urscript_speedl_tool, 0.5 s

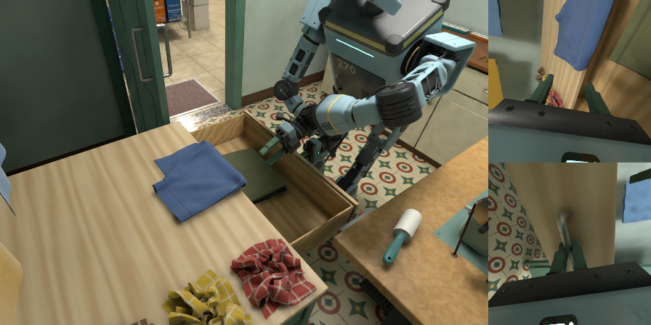R 263 914 1012, -80 21 -56, -17 -98 -12, 12. L 107 706 801, -74 46 -49, 38 89 26, 60. Base. Camera 974, 3 68 74, 100 -4 0

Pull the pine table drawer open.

speedl(in_tool([0.001, -0.005, -0.023, 0.00, 0.00, 0.00]), a=5) # right
rq_move(254) # right
speedl(in_tool([0.000, 0.000, 0.000, 0.00, 0.00, 0.00]), a=5) # left
rq_move(115) # left
set_base([0.000, 0.000, 0.000])
